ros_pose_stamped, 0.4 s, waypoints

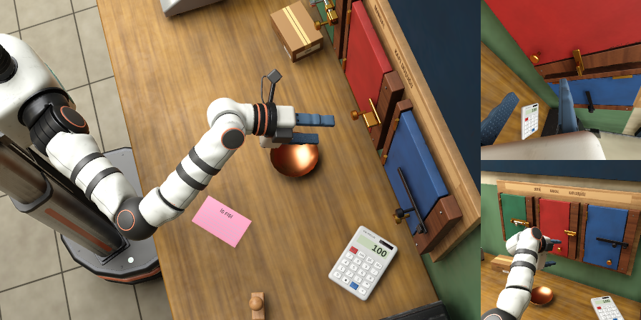R 520 -506 1163, 80 -51 -32, 26 -19 95, 86. Camera 196 -871 2251, 12 35 -93, 80 -58 -12
pose: {position: {x: 0.5204, y: -0.5061, z: 1.1633}, orientation: {x: 0.717, y: 0.382, z: 0.287, w: 0.508}}
gripper: {position: 0.0855}

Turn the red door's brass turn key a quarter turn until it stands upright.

pose: {position: {x: 0.5449, y: -0.5368, z: 1.1843}, orientation: {x: 0.660, y: 0.422, z: 0.341, w: 0.520}}
gripper: {position: 0.0349}
